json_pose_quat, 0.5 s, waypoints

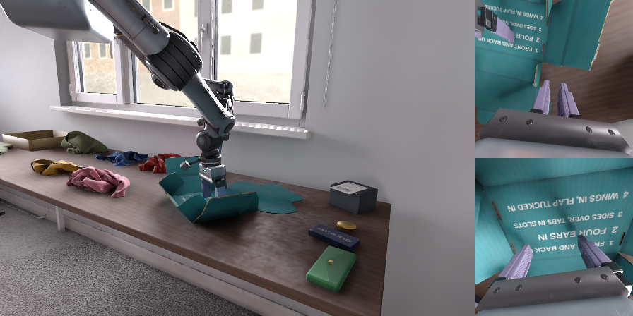R 404 -2 29, 8 3 -100, -37 93 -1, 90. L 428 216 122, -14 -17 -98, -32 94 -12, 20. Base. Camera 306 -902 387, 19 96 -23, 98 -18 4
{"right": {"position": [0.404, -0.002, 0.029], "rotation": [0.043, -0.190, 0.981, 0.005], "gripper": 0.090}, "left": {"position": [0.428, 0.216, 0.122], "rotation": [0.084, 0.159, -0.981, 0.073], "gripper": 0.020}, "base": [0.000, 0.000, 0.000]}

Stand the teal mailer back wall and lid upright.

{"right": {"position": [0.395, 0.003, 0.014], "rotation": [0.042, -0.190, 0.981, 0.005]}, "left": {"position": [0.458, 0.178, 0.091], "rotation": [0.147, 0.155, -0.975, 0.069]}}
